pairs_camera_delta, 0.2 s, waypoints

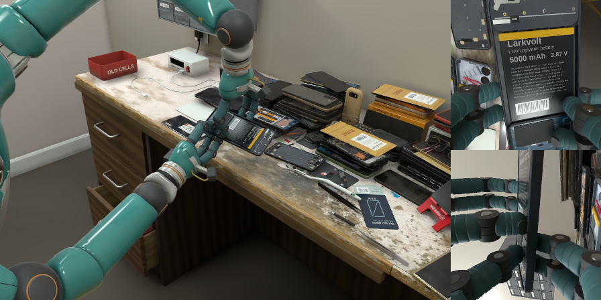R -25 -49 958, 54 -64 55, 10 70 71, 2, tips 0 -10 145, 12 10 146, -12 8 147. L 28 -66 954, 4 69 72, -67 55 -49, 54, tips 0 43 145, 12 -30 146, -12 -27 145. Camera 560, 0 -86 -52

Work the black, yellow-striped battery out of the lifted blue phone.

R: position x=-3 y=+1 z=+0 rotation rx=-0.4 ry=-0.2 rz=-0.6 grip=-2 thumb thumb_x=+0 thumb_y=+21 thumb_z=-11 index index_x=+0 index_y=-22 index_z=-10 middle middle_x=+0 middle_y=-19 middle_z=-10 | L: position x=+2 y=-5 z=-3 rotation rx=+1.5 ry=-0.2 rz=+0.8 grip=-15 thumb thumb_x=+0 thumb_y=-27 thumb_z=-6 index index_x=+0 index_y=+12 index_z=-3 middle middle_x=+0 middle_y=+9 middle_z=-2
